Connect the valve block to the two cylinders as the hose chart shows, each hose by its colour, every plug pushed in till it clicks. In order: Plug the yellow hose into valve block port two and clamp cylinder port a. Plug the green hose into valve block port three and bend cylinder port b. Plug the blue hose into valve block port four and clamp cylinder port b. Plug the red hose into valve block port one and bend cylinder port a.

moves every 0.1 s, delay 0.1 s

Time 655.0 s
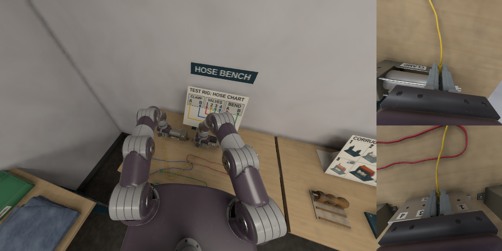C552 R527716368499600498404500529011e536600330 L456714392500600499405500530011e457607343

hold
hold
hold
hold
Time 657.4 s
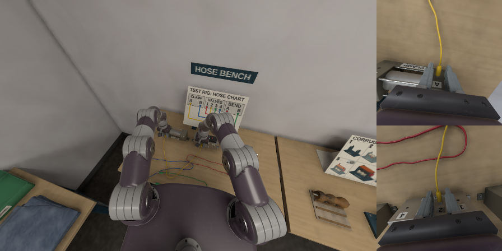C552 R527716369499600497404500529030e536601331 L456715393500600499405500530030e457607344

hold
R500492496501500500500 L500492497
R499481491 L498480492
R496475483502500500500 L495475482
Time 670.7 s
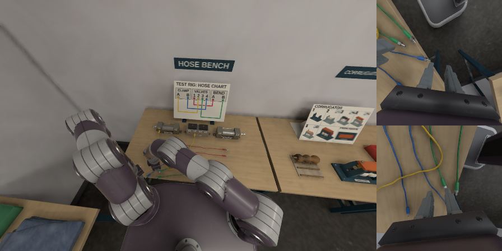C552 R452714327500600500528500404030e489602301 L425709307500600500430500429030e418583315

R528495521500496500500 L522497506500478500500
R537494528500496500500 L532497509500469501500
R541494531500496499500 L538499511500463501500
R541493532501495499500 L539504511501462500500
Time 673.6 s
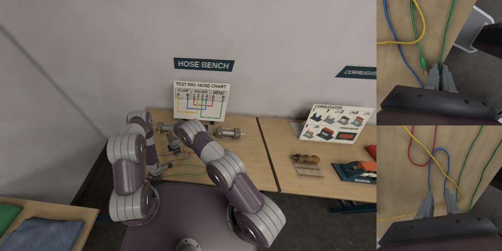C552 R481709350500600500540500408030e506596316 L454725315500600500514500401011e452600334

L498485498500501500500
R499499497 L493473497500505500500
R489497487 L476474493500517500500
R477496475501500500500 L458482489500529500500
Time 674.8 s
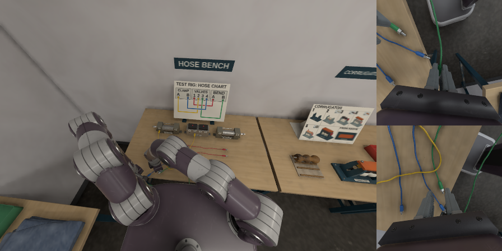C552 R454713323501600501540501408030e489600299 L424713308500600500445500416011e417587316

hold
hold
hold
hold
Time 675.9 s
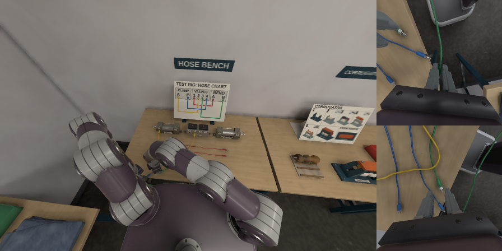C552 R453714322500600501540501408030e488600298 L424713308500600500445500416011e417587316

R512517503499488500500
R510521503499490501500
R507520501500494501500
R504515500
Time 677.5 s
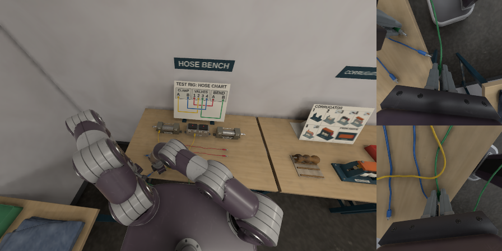C552 R457722324499600500553501415010e490607300 L424710308500600500445500416011e418583315

R502444498 L502464498
R501451499 L501479498
R501463500
R500480500 L500499500
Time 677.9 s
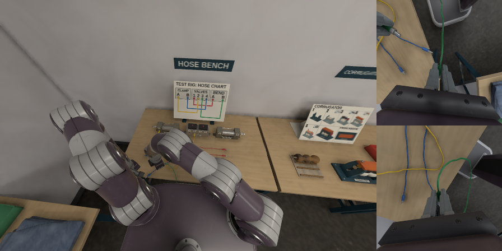C552 R457699324499600501553501415010e492588299 L423696308500600500445500417011e422569310

R500493500
L501499500500500501500
hold
hold
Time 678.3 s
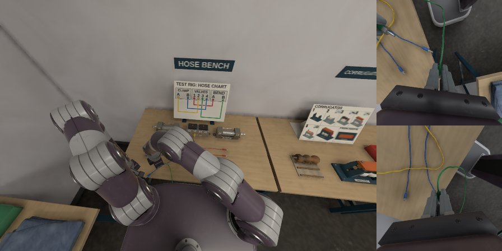C552 R457696324500600500553500415010e494584298 L424696308500600500445500416011e423568310

hold
B503498500
B513493501
B526486502
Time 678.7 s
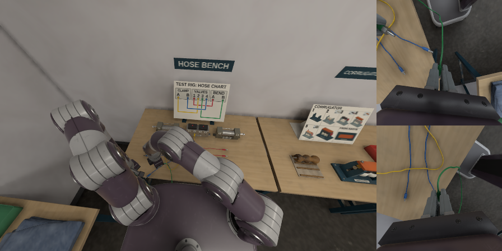C551 R457696324500600500553500415010e494584299 L424696309500600500445500416011e423568310

L504499503 B535480502
B536480501
B529484501
R499499497500500500500 B515492501
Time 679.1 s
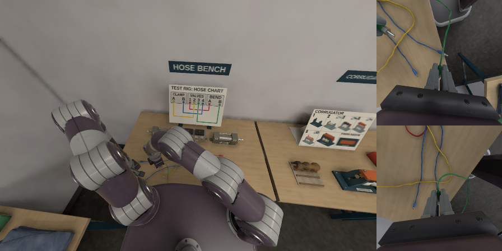C552 R457696324499600500553500415010e493584298 L424696308499600500445500417011e423568310

hold
hold
R498498496
hold
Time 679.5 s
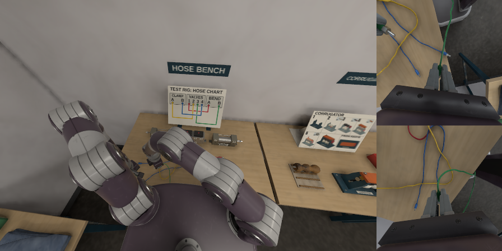C551 R457696324500600500553500415010e494584299 L424696308500600501445501416011e423568310

hold
hold
hold
hold
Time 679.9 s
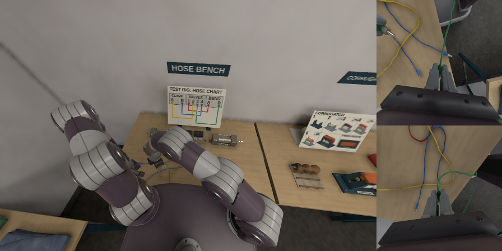C552 R457696323499600499553500415010e493584297 L424696308499600500445499417011e422568309

hold
hold
hold
hold
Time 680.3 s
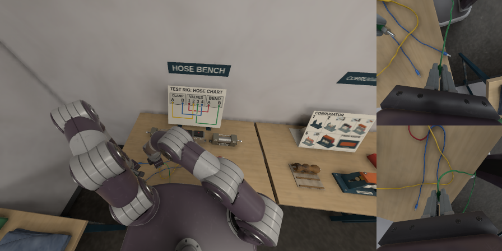C552 R457696324500600500553500415010e494584298 L424696308500600500445500416011e423568310

R521498505500510500500 L513498508500504500500
R541496510500520500500 L525496516500509500500
R555494515500526500500 L537494523500512500500
R563494517500528499500 L543494527501514499500
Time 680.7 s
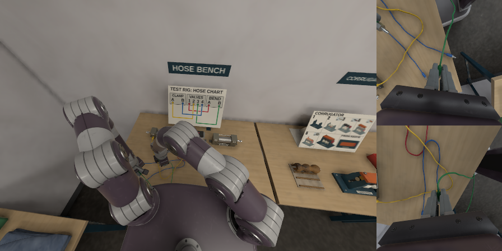C552 R469695327499600500535500406010e498581301 L431695313499600500438499422011e429568314

R565495517500530499500 L545496528501516499500
R564496516500530499500 L544497528500516499500
R564498515500530499500 L544498528500515499500
R564500515500530499500 L544500528500515499500
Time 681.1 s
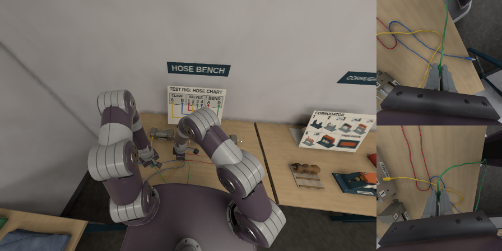C552 R495693335499600500492500400010e512574308 L450693326499600500422499437011e448566321

R565502514500530499500 L544502529501516499500
R565504514500530499500 L545503529501515500500
R565506513500529499500 L546505529500515500500
R565508512501529499500 L546507527500515500500
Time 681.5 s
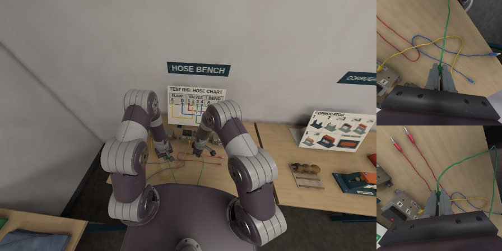C552 R522695341499600500449499414010e529572316 L469695338500600500410500456011e465568325

R565511511500529499500 L546511526501515499500
R564512511500528499500 L546513525501515499500
R564514511500527498500 L545515525501515499500
R564515510501527498500 L545516525500514499500
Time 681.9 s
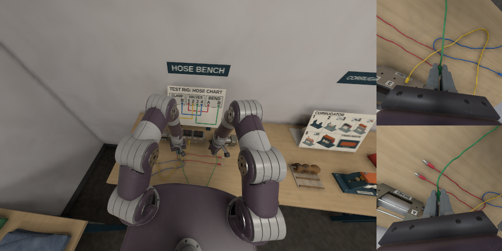C552 R549700346499600500418499443010e548576322 L488700350499600500403499478011e479575328

R563516510501527499500 L544517525500514499500
R562516511500527499500 L541517525501514499500
R557516515500528499500 L535517526501513499500
R548517520501527499500 L528517527501512499500
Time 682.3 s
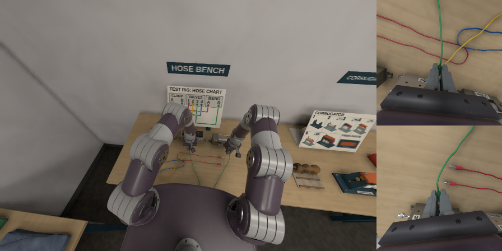C552 R575707352499600499402499480010e567584325 L506708361499600499400499498011e490587331

R532516522501522499500 L517514524501509499500
R518512521501516499500 L509510518501506499500
R507506512500509499500 L503505509
R501501504
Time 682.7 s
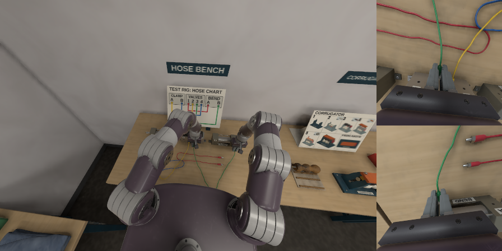C552 R587714360499600500400499509010e576595326 L513714370500600500400500510011e493599333

R499499500501501499500 L499499499
hold
hold
L499499500
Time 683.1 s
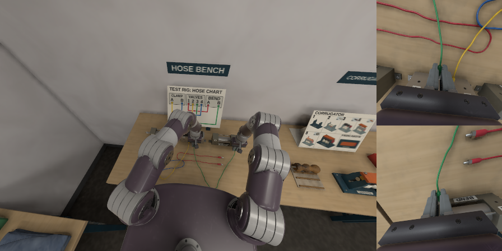C552 R588714361500600500401500511010e576596327 L514714370500600500401500510011e494600334

hold
R498498499 L498499500
R498498499 L497499500
hold
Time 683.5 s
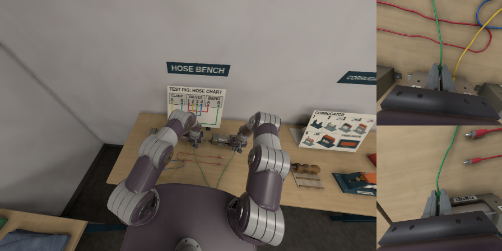C552 R587714361500600500401500511010e576596327 L513714370500600500401500510011e494600333

R499499500
hold
hold
R498501503500500501500 L502501503499501500500
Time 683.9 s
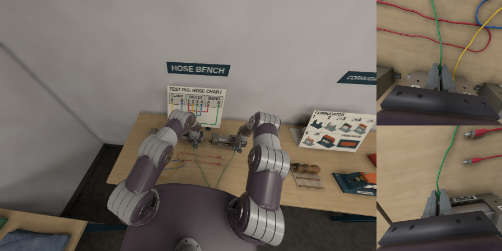C552 R587714361500600500401500510010e576596327 L513714371500600500401500510011e493600334

R498503506 L504502506
R499503508 L503502507499501500500
R500500508500500500500 L501500507
R500499508 L500499508
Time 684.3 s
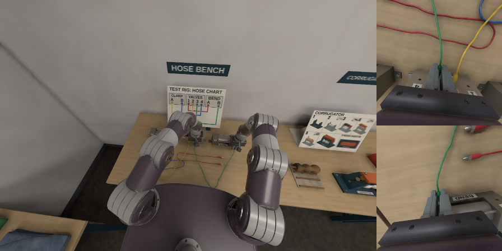C552 R587716364499600500401499511010e576599328 L515715373500600498401500512011e494603334

R500498508 L500499508
R500498510 L501499510
R501498513 L501499513
R501498513 L501499514
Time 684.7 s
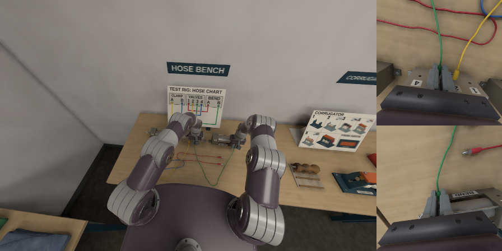C552 R588716368499600498401499511010e576601330 L515715377499600497401500512011e493606336

R501499514 L502499514
R501499512
R500499510 L501500511
R500499506 L501500507
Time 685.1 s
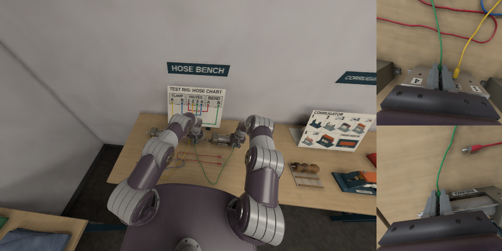C551 R588716371499600498401499511010e576604332 L515714380499600496401500511011e493609339

R500498501 L500500503
R499498499 L500499500
R499498498 L499499499
R499498498 L499499499
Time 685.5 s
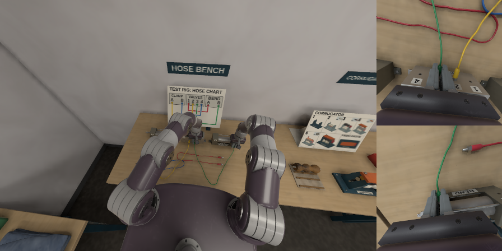C552 R588716368499600499401499511010e576602329 L515715377500600498401500511011e493607336

hold
hold
R499498498500500500520 L499499499501500500519
hold
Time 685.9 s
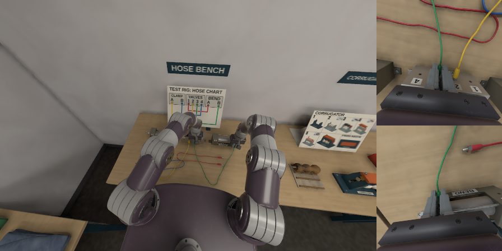C552 R588716368499600500401499510010e576601329 L515715377500600498401500512013e493606335

hold
hold
hold
hold
R498491496 L499493497
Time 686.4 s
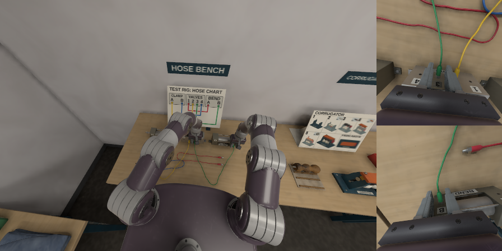C552 R588715368499600499401499511030e576601329 L515715377500600499401500512030e493606335

R497477489500500499500 L499482493501500500500
R493473476 L497477483
R485480459 L496479471501500500500
R482490453500500500500 L496487467
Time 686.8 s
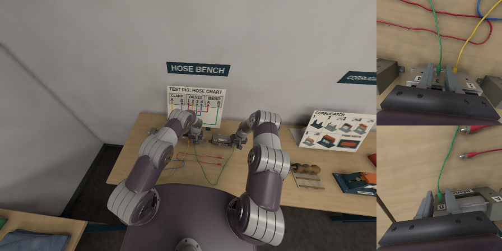C552 R586708363500600500401500510030e575592326 L515709373500600500401500512030e493598333

R484496459 L496495471500500500500
R489499473 L497499482
R494500488 L498500493
L499500498
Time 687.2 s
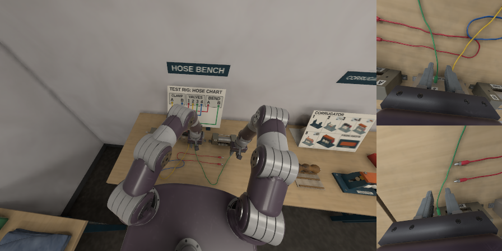C552 R581706347500600501401500510030e573583323 L514706363500600501401500511030e495589330

hold
hold
hold
hold
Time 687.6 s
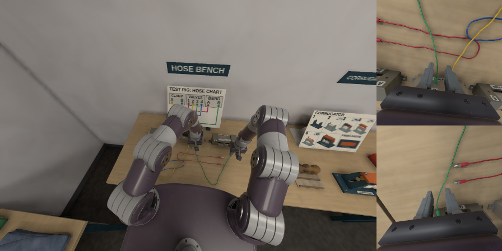C552 R580706346500600500401500510030e573583322 L513706362500600501401500511030e494589329

R499498499 L499499498
hold
R500499499
hold
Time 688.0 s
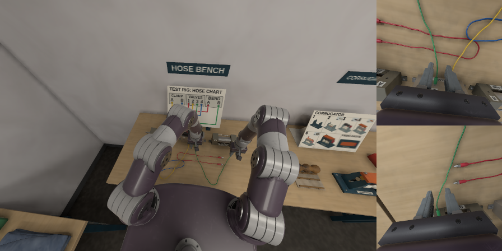C552 R580706346500600500401500510030e573583322 L513706362500600501401500511030e495589329

hold
B500501501
B500508506
R498499499 B499522516
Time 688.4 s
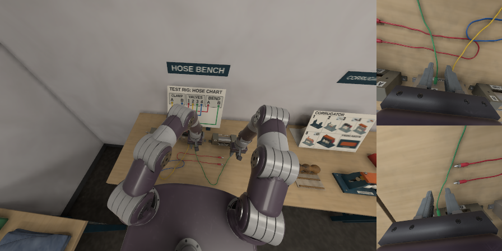C552 R580706346500600500401500510030e573583322 L513706362500600501401500511030e494589329

B498537527
B498548536
B497555540
B497555541
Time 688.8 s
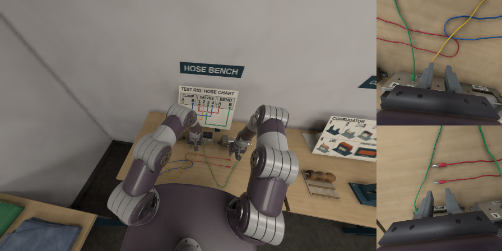C552 R578706346500600500401500510030e570582323 L511706362500600501401500511030e492589330

B497550537
B498540530
L505499498 B499527520
B499512509
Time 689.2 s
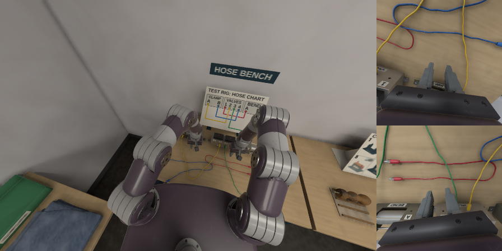C552 R581705345500600500401501510030e575583322 L515706361501600500401500511030e497589329

hold
hold
hold
hold
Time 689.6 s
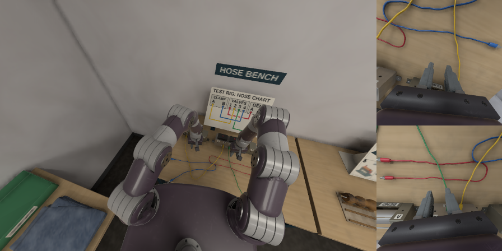C552 R580706346500600500401500510030e573583322 L514706362500600501401500511030e494589329

hold
hold
hold
hold
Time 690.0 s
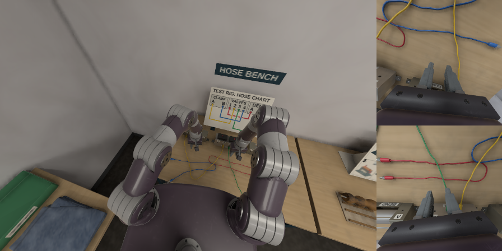C552 R580706346500600500401500510030e573583322 L514706362500600501401500511030e495589329

hold
L491499489500488500500
R495499500500498500500 L482500478500475500500
R477500502500488500500 L476500470500466500500
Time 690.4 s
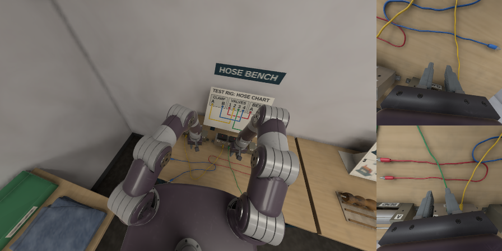C552 R580706346500600500401500510030e573583322 L512706360500600501400500504030e494588329

R457501504500476500500 L473500466500460500500
R445501507500469499500 L472500464500458500500
R440501508501466500500 L472501464500458500500
R438502508501466500500 L472502465500459500500
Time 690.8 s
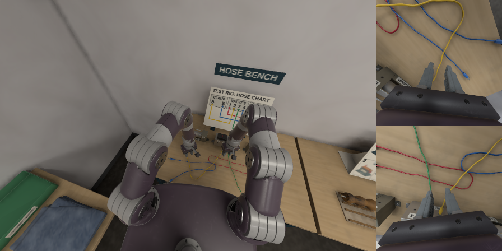C552 R565707348501600499402500480030e561583325 L502706347500600501414500450030e491583326

R438502507500466500500 L473502464499459500500
R439502507500465501500e475504500 L473503464499458500500e492498504
R439502508500465501500 L472504464500458500500e492502506
R439502508500465500500 L473505465500459500500
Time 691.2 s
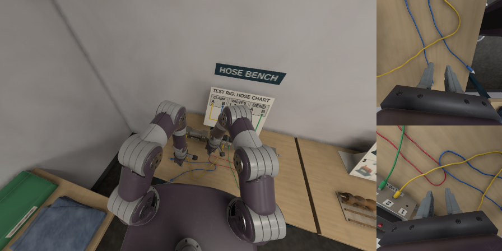C552 R540708351500600500425500434030e543586326 L490708332500600500460500408030e487581325

R440502507500466501500 L474506465500459500500
R446501507501470501500 L474508466500460500500
R456501505501475501500 L476508468500462500500
R475500502500485501500 L482507474500470501500
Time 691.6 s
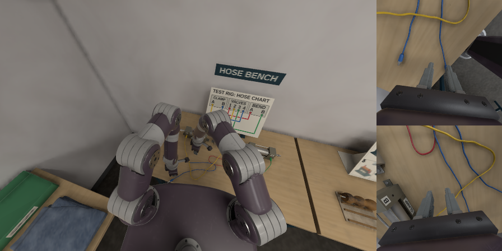C552 R515710355501600500465500406030e526591324 L479712317501600500521500402030e482585327

R492499500 L488505481500479501500
L494502490500489500500
hold
L501499499
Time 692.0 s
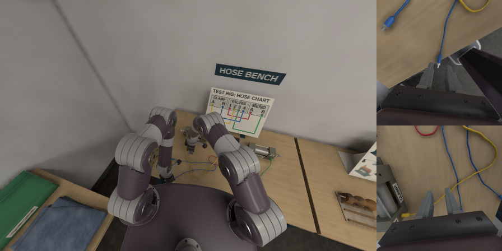C552 R508710356500600500477500403030e523592323 L472714309501600500552500415030e478590328

hold
hold
hold
R501500499
R501500500 L501500500
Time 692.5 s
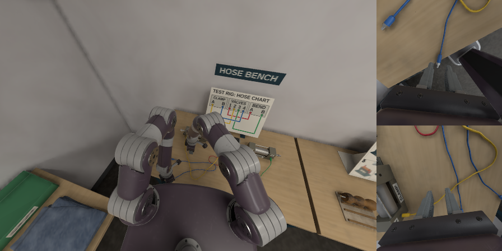C552 R508710356500600500477500403030e523592323 L472714309500600500552500415030e478590328

hold
R501499499
hold
hold
L504508501499500501514
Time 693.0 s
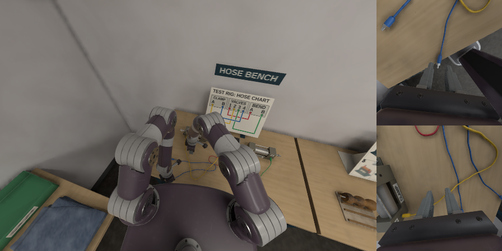C552 R509710356500600500477500403030e523593323 L473714309500600500552500415030e478590328

L507517504
L507520503
L505519502
L502514500
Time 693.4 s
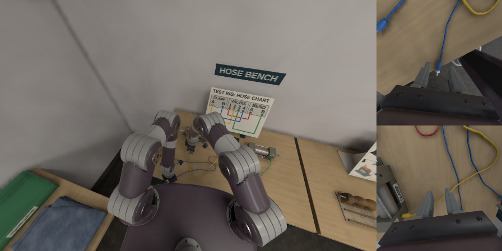C552 R509710356500600500477500403030e523593323 L475722310499600499552500415044e481596329

L500509499
L500504499
L501501499500501500460
L501500499500501500460
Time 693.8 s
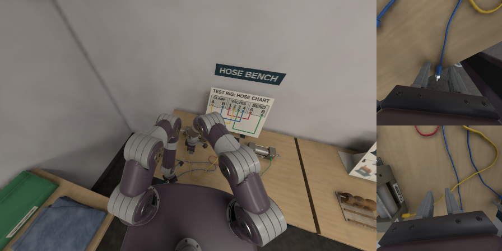C552 R509710356500600500477500403030e523593323 L475725311500600499552500415044e482601330

L500500499501500500460
L500499499
hold
hold
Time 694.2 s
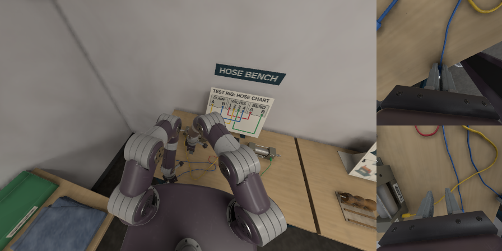C552 R509710356500600500477500403030e523593323 L475726311500600500552500414011e482601330

R497499499 L500497499
R483498495 L499486499
R466497491 L494475498
R451497488 L478475493
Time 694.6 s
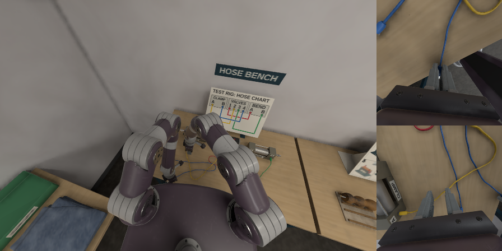C552 R503710355500600500477500403030e520593322 L474721310500600500551500414011e481599329

R442498487 L462481490
R439503487 L452489488
R441508487500499501500 L450495487
R455510489 L459497490
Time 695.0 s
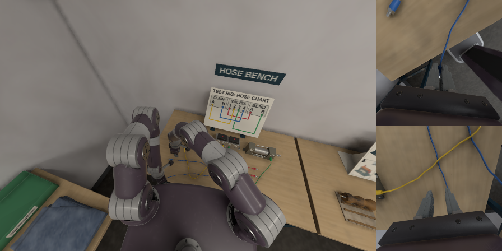C552 R482710350501600500477500403030e507597316 L461715308501600500551500414011e461592331

R471509492 L471498492
R487505496 L485498494
R497501498
hold
